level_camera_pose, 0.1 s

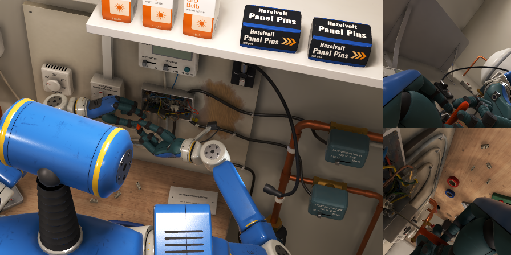R -61 1219 1192, -79 -47 40, -47 88 10, 0, tips 15 37 124, 16 57 126, 7 44 64. L -68 1215 1212, 91 42 -4, -41 91 10, 12, tips 15 -28 124, 16 -65 126, 7 -43 74. Camera 1515, 4 71 70, 100 -6 0
R485805548421453540453588510000t500500500i500500500m500500500 L483804553591542496459591510012t500500500i500500500m500500500

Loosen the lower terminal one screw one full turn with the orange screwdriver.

R485805548421453540453588511000t502515495i503485494m500500501 L483804553591541496459591510012
